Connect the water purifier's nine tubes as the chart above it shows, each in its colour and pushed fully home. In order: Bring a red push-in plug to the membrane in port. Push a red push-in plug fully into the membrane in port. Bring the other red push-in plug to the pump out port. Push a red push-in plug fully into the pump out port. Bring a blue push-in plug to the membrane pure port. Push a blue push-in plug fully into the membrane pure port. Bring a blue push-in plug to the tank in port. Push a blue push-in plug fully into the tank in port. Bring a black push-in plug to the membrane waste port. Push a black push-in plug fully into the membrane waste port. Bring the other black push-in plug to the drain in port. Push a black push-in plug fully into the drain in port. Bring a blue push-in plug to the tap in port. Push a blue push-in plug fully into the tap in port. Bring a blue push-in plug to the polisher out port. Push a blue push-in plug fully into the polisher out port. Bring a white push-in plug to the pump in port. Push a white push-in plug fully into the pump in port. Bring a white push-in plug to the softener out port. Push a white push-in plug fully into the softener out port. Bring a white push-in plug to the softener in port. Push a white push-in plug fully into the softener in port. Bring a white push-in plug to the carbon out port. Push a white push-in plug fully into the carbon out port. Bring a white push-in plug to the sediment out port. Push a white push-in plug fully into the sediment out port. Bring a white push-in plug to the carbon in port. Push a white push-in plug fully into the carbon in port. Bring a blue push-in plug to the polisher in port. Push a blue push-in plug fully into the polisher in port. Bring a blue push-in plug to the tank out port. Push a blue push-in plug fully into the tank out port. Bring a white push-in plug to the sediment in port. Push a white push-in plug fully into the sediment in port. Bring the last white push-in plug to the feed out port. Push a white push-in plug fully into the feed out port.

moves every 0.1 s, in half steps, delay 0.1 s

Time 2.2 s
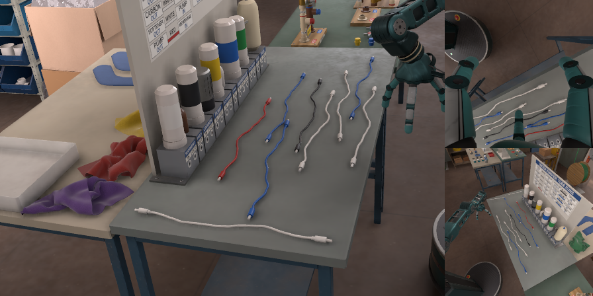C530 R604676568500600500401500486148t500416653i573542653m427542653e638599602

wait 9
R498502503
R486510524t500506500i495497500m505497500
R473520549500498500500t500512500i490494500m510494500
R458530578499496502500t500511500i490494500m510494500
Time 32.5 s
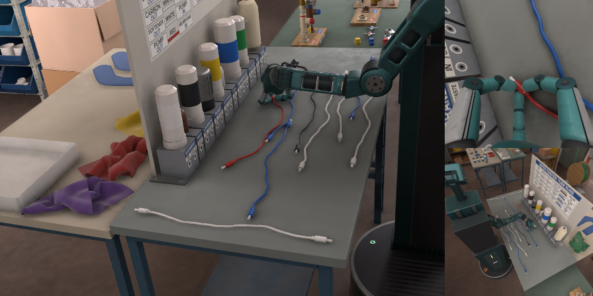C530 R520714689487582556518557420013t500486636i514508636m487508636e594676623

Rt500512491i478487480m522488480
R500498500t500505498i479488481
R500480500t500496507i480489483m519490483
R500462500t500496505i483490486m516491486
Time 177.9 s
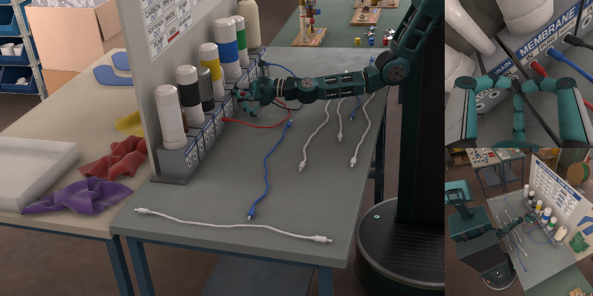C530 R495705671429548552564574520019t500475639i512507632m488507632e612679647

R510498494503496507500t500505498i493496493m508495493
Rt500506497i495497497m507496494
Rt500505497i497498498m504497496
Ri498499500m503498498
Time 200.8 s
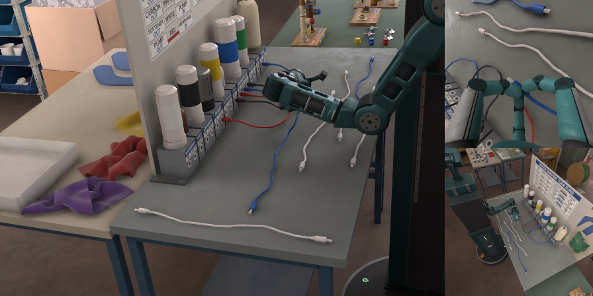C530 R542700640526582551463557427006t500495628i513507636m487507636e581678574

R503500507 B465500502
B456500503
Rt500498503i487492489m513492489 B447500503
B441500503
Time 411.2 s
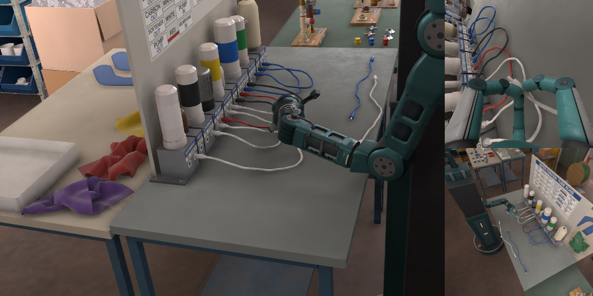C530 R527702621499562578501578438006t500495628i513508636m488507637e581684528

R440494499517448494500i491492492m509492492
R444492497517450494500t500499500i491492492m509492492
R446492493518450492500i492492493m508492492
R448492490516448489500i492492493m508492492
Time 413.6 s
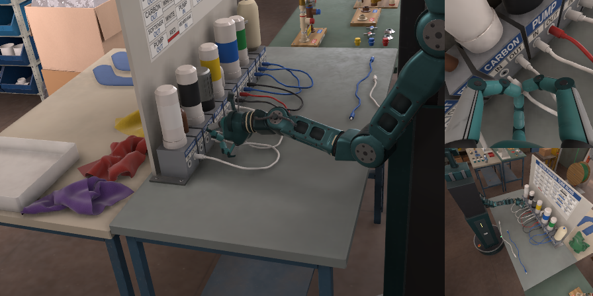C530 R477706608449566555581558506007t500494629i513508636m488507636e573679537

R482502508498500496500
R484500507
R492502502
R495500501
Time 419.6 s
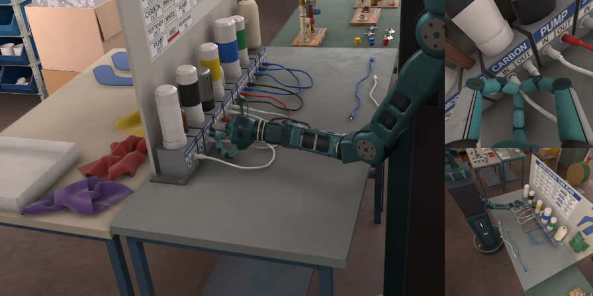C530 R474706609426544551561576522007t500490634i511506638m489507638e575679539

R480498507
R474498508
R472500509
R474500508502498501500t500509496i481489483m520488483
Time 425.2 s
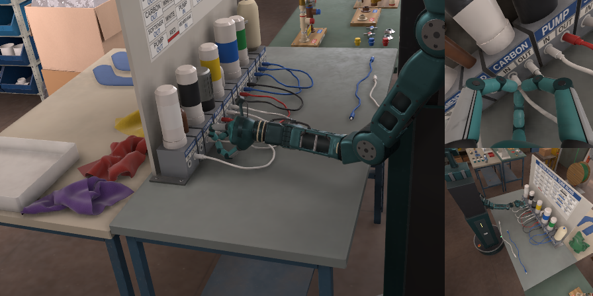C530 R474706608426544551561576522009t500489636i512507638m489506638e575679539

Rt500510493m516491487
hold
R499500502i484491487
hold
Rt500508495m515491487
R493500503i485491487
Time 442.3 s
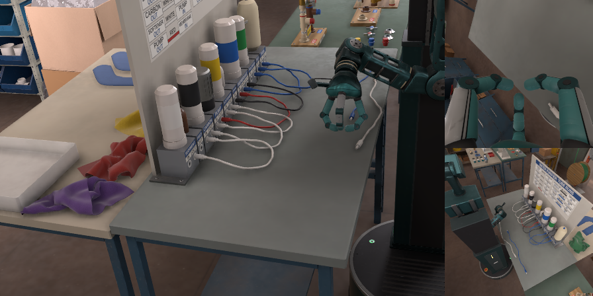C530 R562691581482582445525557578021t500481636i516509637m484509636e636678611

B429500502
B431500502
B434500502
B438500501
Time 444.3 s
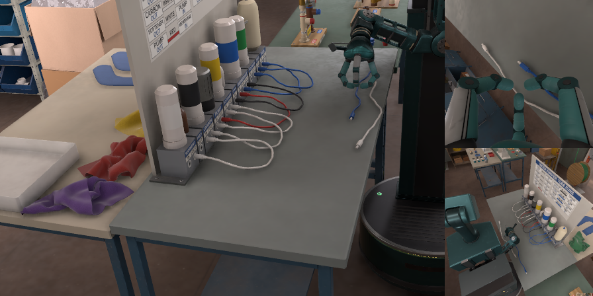C530 R585696649482582445525557578021t500481636i516509637m484509636e662678686

R499526490
hold
hold
hold
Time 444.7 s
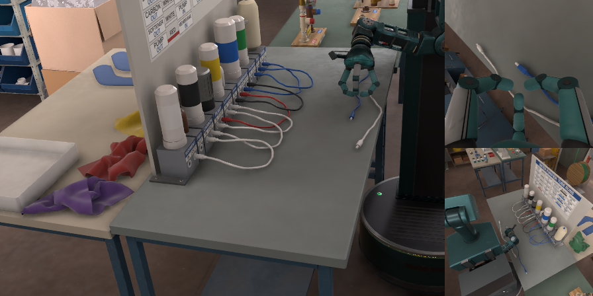C530 R585701648482582446526557578021t500481636i516509637m484509636e664678686

hold
hold
R500498500
hold
hold
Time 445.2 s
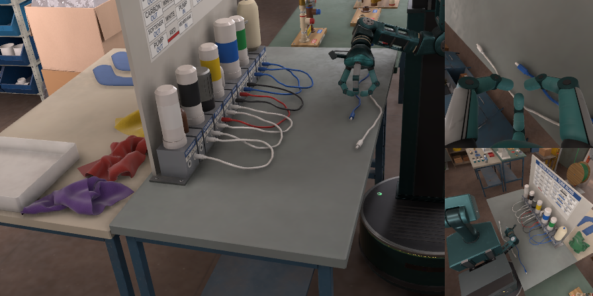C530 R585701648482582446526557578021t500481636i516509637m484509636e664678686

hold
R492512486500502500500
R481526473
R477538468500502500500
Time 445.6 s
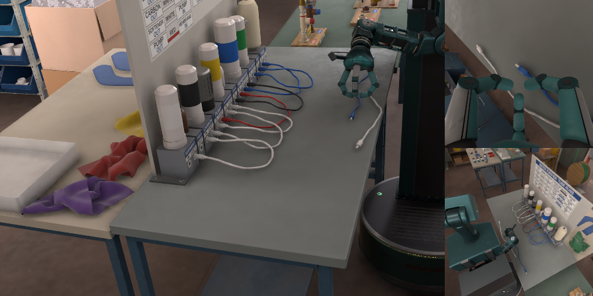C530 R584702646481582446526557578021t500481636i516509637m484509636e664678686

R479544473500504500500
R485542482
R493534489
R497528493
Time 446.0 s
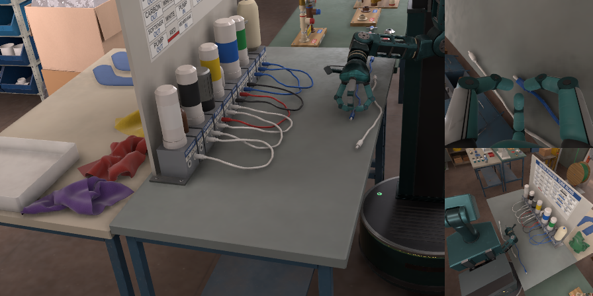C530 R580711641481582446528557577021t500481636i516509637m484509636e662678686

R498524496
R498516499
hold
hold
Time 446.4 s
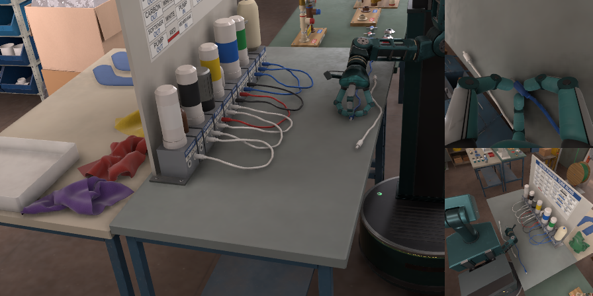C530 R580714640480582446528557577021t500481636i516509636m484509636e662678686

Rt500503500i498499500m502499501
Rt500505500i496498500m503498501
Rt500505500
Rt500504500i496498500m504498500
Rt500501499i498499498m503498498
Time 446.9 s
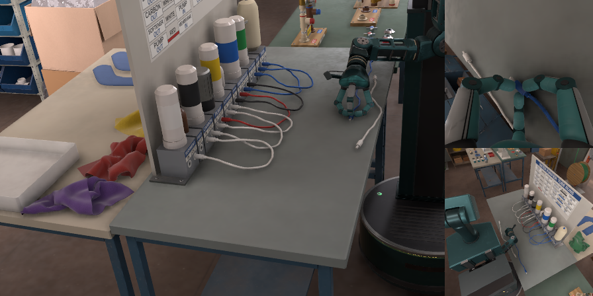C530 R580714640481582446528557577015t500485636i513508636m486508637e661678686

Rt500505495i490494492m510494492
Rt500511491i483490485m517490485
Rt500512491i480488482m520489482
R501504498t500508495i479488480m521488480
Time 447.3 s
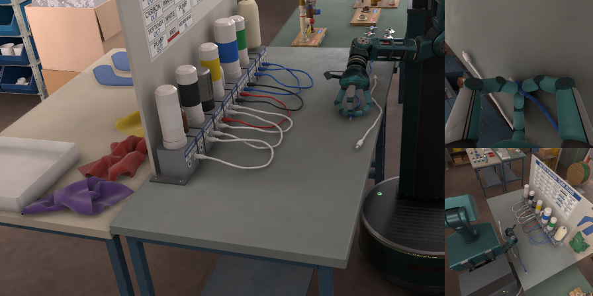C530 R580714640481582446528557577010t500491632i513508636m487508636e661678686

R501488498t500501501i480489481m520489481
R501470498i482489484m518489484
R500458500t500497504i484491486m516491486
R500460500t500496505i485491488m515491488
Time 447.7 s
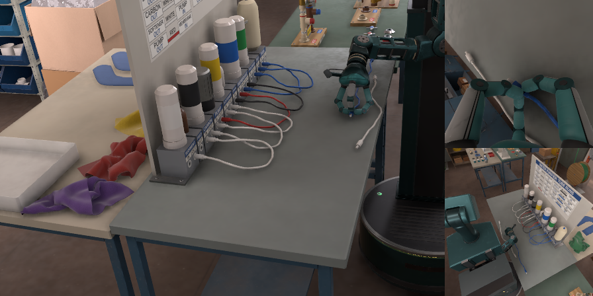C530 R580712640481582446528557577004t500498626i512507636m487507636e662678686

R500474500i486492489m514492489
R500490500t500496505i487492489m513492489
hold
Rt500497504m513493490
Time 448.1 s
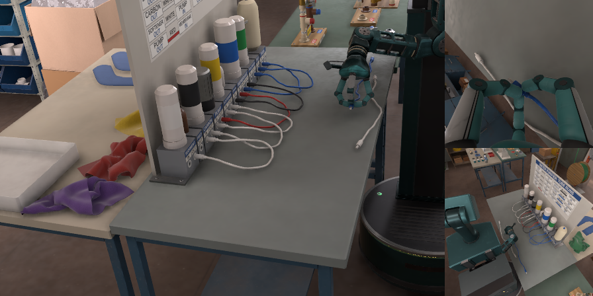C530 R580706640480582446528557577006t500496627i512507636m487507636e661678686

Rm513493489
Rt500498503m513492489
R493498503499504502500t500499502m514492488
R483494509496510502500i486492488
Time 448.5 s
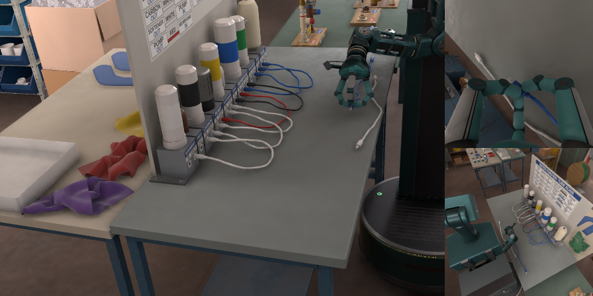C530 R580706640481582446528557577006t500495628i512507636m487507636e661678686

R470488515495516504500t500500502
R459486522494520506500
R453486528494524510500
R452490530494528510500t500499502
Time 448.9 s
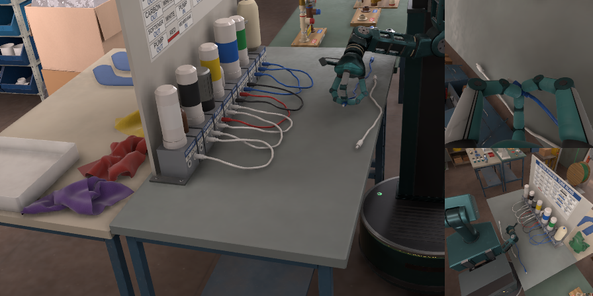C530 R573704643473580446534561572006t500495628i512507636m487507636e661678686

R453494528494528510500
R453498528494526510500
R452498530494526510500
R452498530496528511500
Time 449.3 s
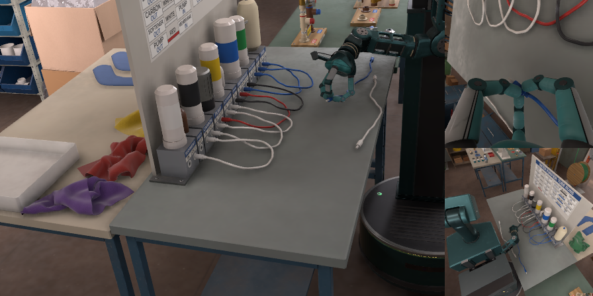C530 R563702649457574449542567561006t500495628i512507636m487507636e661678686

R454500531496528511500i487492489m513492489
R458500531496528511500t500498502
R457498533496528511500
R460498532497528510500
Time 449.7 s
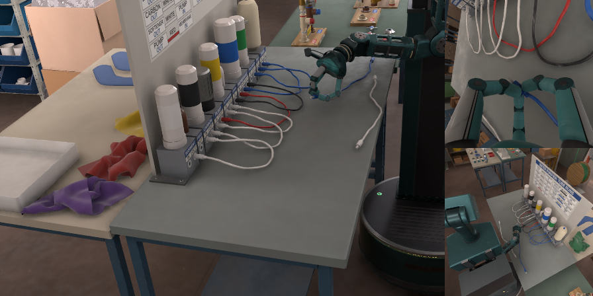C530 R552702656442569457548572550006t500495628i512507636m487507636e660678686

R459496534498528511500t500499502
R459496534498528511500t500500501i486492488m514492488
R462498533499528509500t500501501
R463498534499528509500m515491487
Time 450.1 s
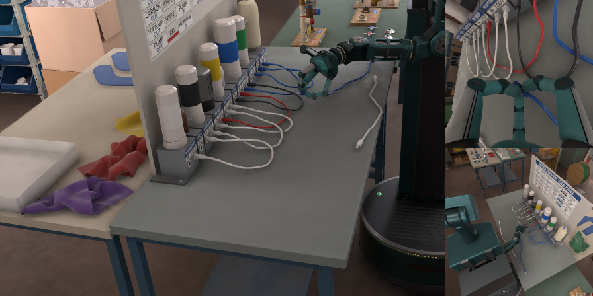C530 R544701663430564467551576539007t500494629i512507636m487507636e659678686

R465496535499528509500i485491487
R469496537502528508500
R470498538504528505500
R471498536505530503500
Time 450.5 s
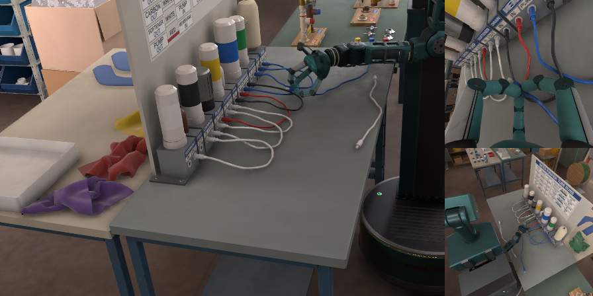C530 R535700672420558484553580527007t500494629i512507636m487507636e657677686

R471498536506530501500
R475498539506528501500
R475494541507528500500
R479498539509528496500
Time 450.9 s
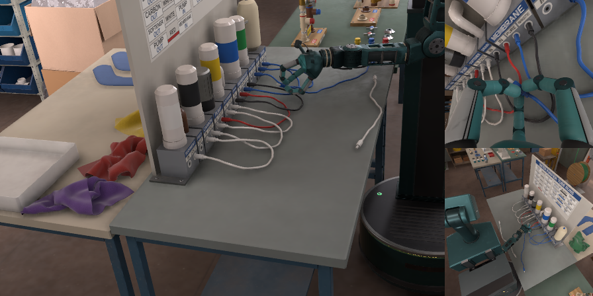C530 R529700681418557503557580518007t500494629i512507636m487507636e652677686

R482496538509528493500
R484498539511526490500
R485496540513524489500
R487496541514524488500
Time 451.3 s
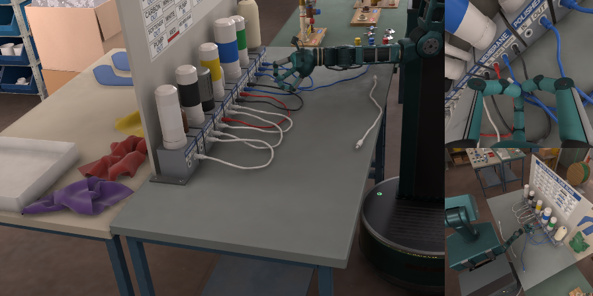C530 R525699690423560523563577511007t500494629i512507636m487507636e647676685

R490498541514522488500
R491500539514520485500
R490508541515520483500
R484516542516518484500
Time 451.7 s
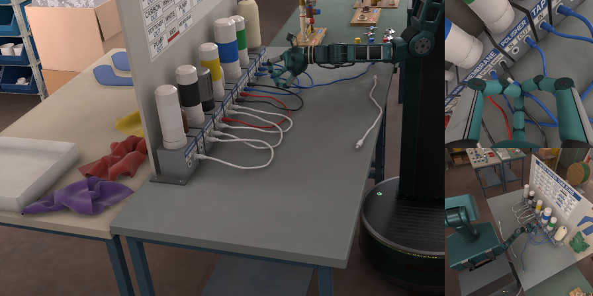C530 R523699699434563541572569508007t500494628i512507636m487507636e640675684

R476524540515514486500
R465528535511510490500t500503501i483490486m517490486
R460526528507506492500
R465520519
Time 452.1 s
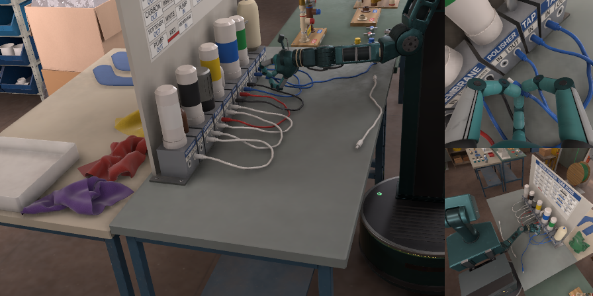C530 R520703707445565553579561507007t500494628i512507636m487507636e629671683

R478510510i483490486m517490486
R491504504t500500503i485491488m516491488
Rt500498504i486492490m514492490
R498500499500500500500i488493491m513493491
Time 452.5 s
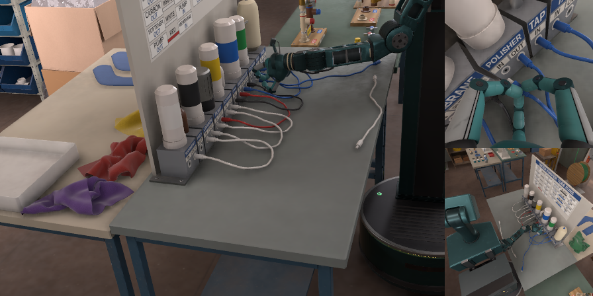C530 R514707711448565555580559507005t500497628i512507637m487508637e623669684

Rt500497505i490494493m511494493
Rt500496505i492495494m509495494
Rt500495505i493496495m508495495
Rt500495505i494496496m507496496
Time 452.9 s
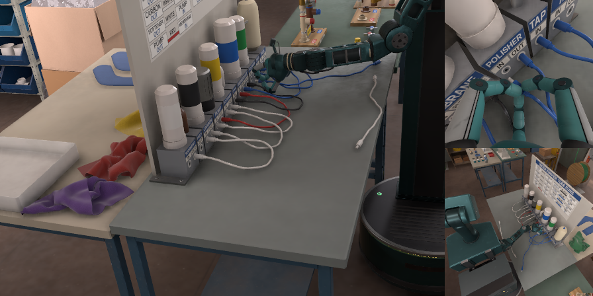C530 R514707710448565555580559507006t500496630i512507638m487508638e623668684

Ri495497496m506497496
R494498506500504500500t500497503i496497497m505497497
R486496515500508500500
R483494518502508501500i496498497
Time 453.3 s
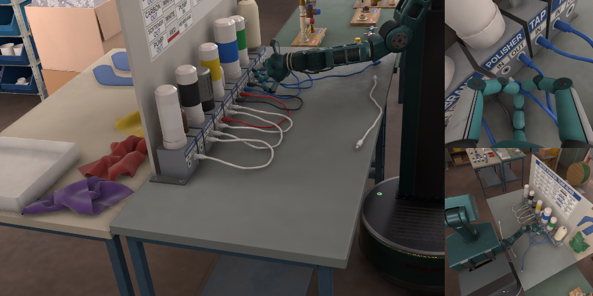C530 R513707711448565555580559506009t500491634i512507638m487508638e622668684

R488498512t500498501m504498497
R495500504500502500500
R497500501m504498498
R497500501m505497497
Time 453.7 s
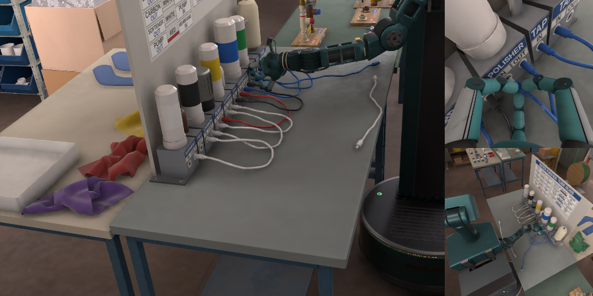C530 R511706713450565557581559504011t500489635i512507638m487508638e619666684

R495500501t500501499i495497496m506496496
R493500503t500502499i494497496m507496496
R493500503
R493498503t500502499i493496495m508495495
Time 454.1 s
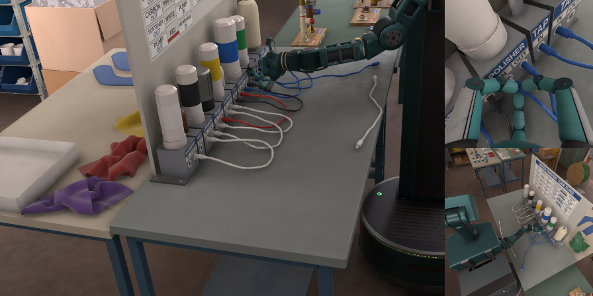C530 R510706713450565557581559504011t500489635i512507638m487508638e618666684

hold
R495500501t500501500
Rm507496496
Ri494496496
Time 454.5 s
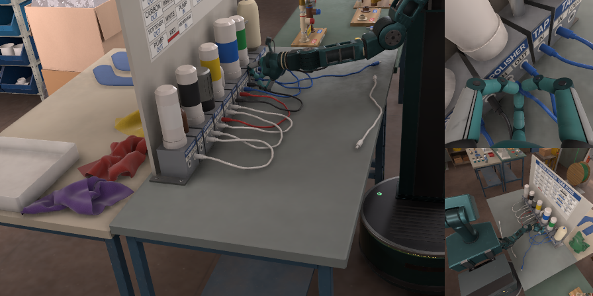C530 R510706713450565557581559504010t500491634i512507638m487508638e617666684

R499500502501500503500t500500501
R502500501504498509500
R506502501506496513500i494497496m506496496
R505502499508494514500t500499501i495497497m506497497
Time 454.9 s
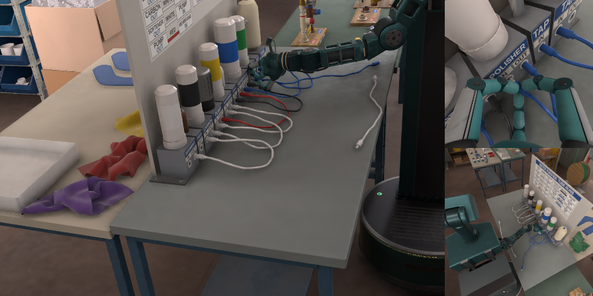C530 R510706713448563557579561505010t500491635i512507638m487508638e619666684

R503502499506496510500i496497497m505497497
R500500500503498507500
R498500499
R496500500500500500500t500499501i496498498m504498498
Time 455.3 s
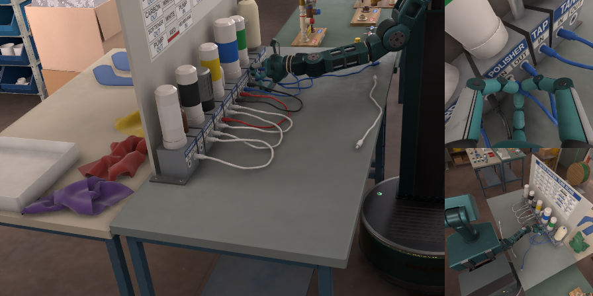C530 R511706713441556558574567510010t500490635i512507638m487508638e621668684

R493500500
R493500503
R493500503
R495500504
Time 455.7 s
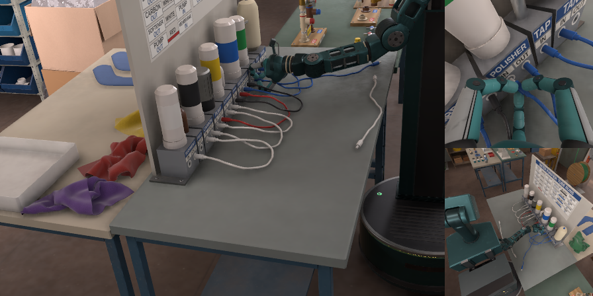C530 R510706713441556558574567510011t500489636i513507638m487508638e620667684

Ri497498498
hold
hold
R497498501504496509500
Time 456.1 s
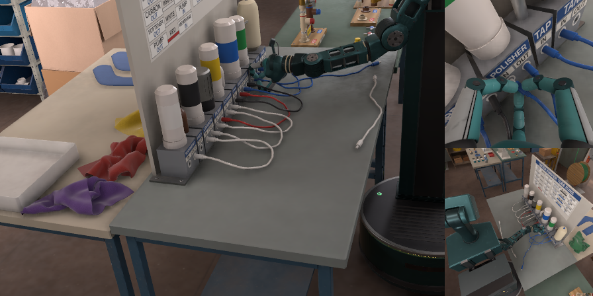C530 R509706714441556558574567510011t500489636i513507638m487508638e620667684

R496494500509492517500
R497492498511490521500t500499500i498499498m503498498
R495492497511490521500i497498497
R495494497506494513500t500499500m504497497
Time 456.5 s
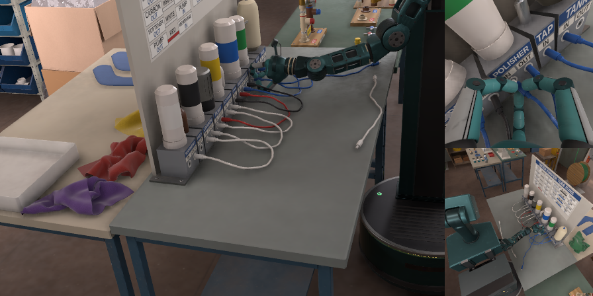C530 R509705713433548557566573517011t500489636i513507638m486508639e621668685

R497496498501498505500i496498497m505497496
R498498499i495497497m506497496
Rm507496496
R500500500m507496495
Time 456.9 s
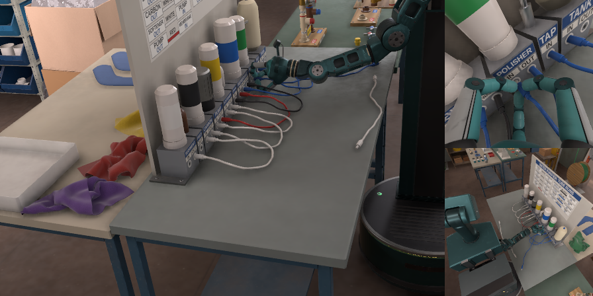C530 R508704713429542556561576521012t500488636i513508638m486508638e621668685

Ri494497496m508496495
Ri494496496m508495494
R499500502i493496496m509495494
hold
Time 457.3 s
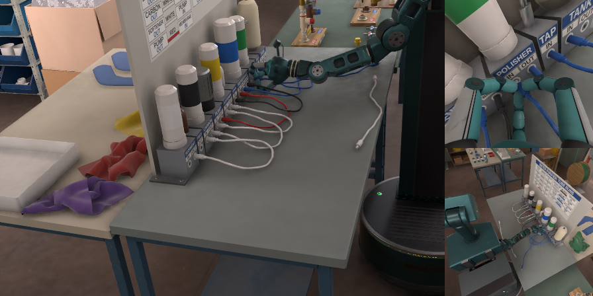C530 R508704713429542556561576521012t500488636i513508638m486508638e621668685

Ri492495495m510494493
hold
Ri491495494m511494492
R499498502502500501500t500501500i493496495m509495493
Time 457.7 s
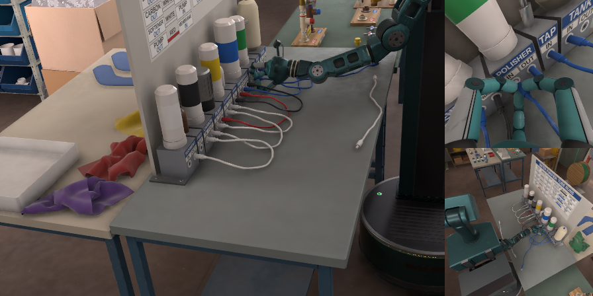C530 R508704713429542556561576521012t500488636i513508638m486508638e621668685

R497498501503500507500t500502499i494496496m507496495
R496498500508500514500t500507495i488493491m513493490
R491496499506500513500t500511492i482490485m519489484
R487496502503498507500t500511491i480488482m522488481
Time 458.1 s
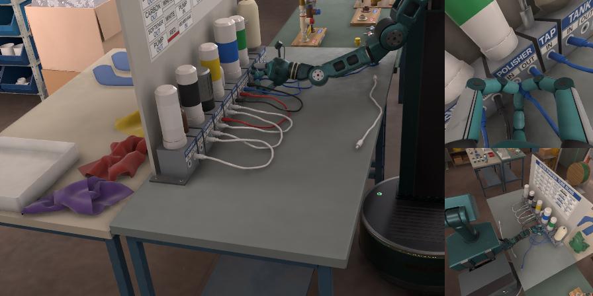C530 R508704713426536557557579523009t500492633i513507638m486508638e619667685

R487496502t500507496i480488483m521488482
R492496502501500503500t500503499i483490486m519489485
Rt500500502i485491489m517490488
Rt500500501
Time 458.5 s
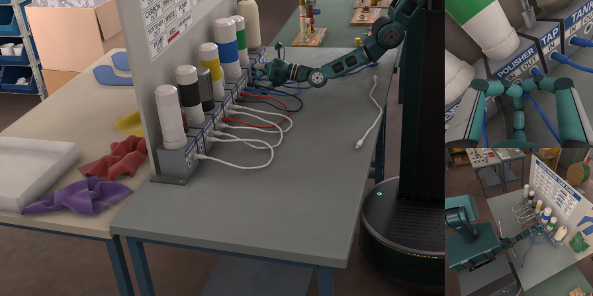C530 R507704713426535557556580524006t500497630i513507638m486508638e617665685

Rm516491488
Rt500498502i488493491m514492490
R495498501500500500500t500491504i495497495m506497494
R496498500t500485506i503502498m499501497
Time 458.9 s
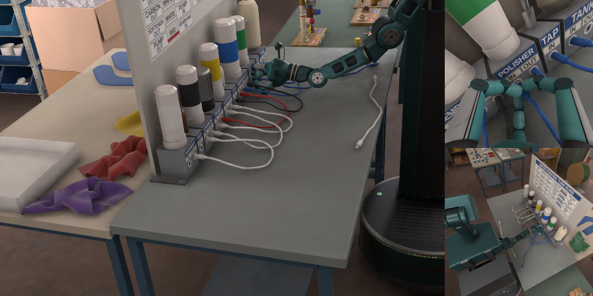C530 R507704713426535557555580524007t500496631i513507638m486508638e617665685

R497498501t500486504i505503499m497502498
Ri505503500m496502499
Rt500496501
Rm497502500
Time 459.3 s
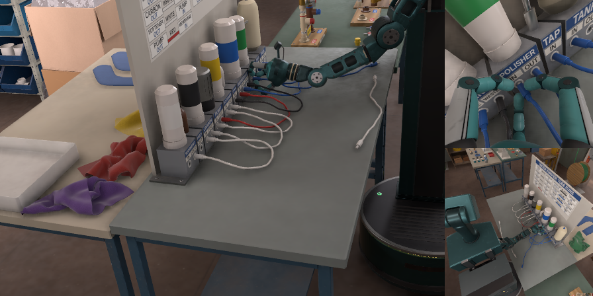C530 R507704713425534557555580525022t500481636i517510636m483510636e617665685

Rt500498501
R504502500498498496500
R513504498493496491500t500498501
R520506498493496489500i499500500m500500501
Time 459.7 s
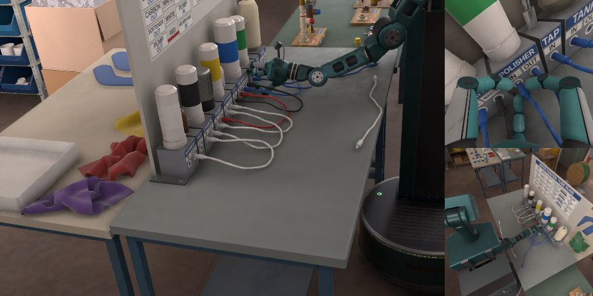C530 R508704713425536556557579524026t500480637i518510637m481511636e618666685

R521504496493494489500t500501500m501499500
R516502496493494491500m502499500
hold
R501500498500500500500
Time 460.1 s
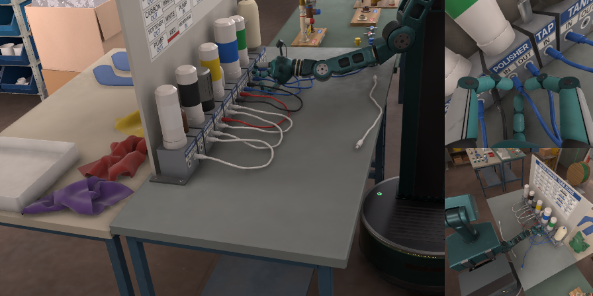C530 R511705712426544551561576523024t500480637i517510637m482510636e626670686

hold
Rt500501500i499499500
R500500500t500505500i496497500m504498500
hold
